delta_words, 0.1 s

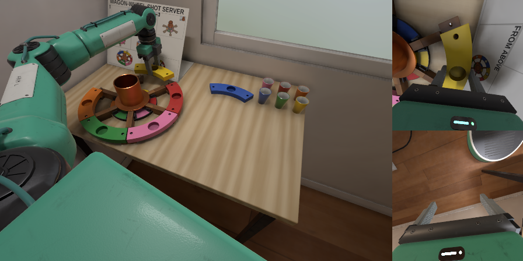R 548 348 -81, 0 100 0, -85 0 52, 110. L -188 448 728, 1 100 0, 39 0 92, 53. Base. Head 32 50. Camera 1316, 0 77 64, 100 0 0

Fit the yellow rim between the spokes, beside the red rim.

R right 0 tipaway 0 L down 3 near 1 close 10 B500500500
